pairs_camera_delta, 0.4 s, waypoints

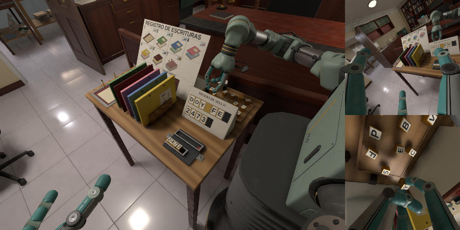R 181 -120 740, -25 81 53, -69 23 -68, 24, tips 0 29 102, 13 7 148, -15 7 148. L -184 99 252, 7 -69 72, 100 1 -8, 142, tips 0 82 147, 71 -41 147, -71 -41 147. Camera 1411, -8 -68 -73

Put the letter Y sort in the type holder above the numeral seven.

R: position x=-21 y=-18 z=-110 rotation rx=+19.6 ry=-2.3 rz=+3.2 grip=-15 thumb thumb_x=+0 thumb_y=+0 thumb_z=+0 index index_x=-9 index_y=-1 index_z=-3 middle middle_x=+7 middle_y=-1 middle_z=-3 | L: position x=+0 y=+0 z=+0
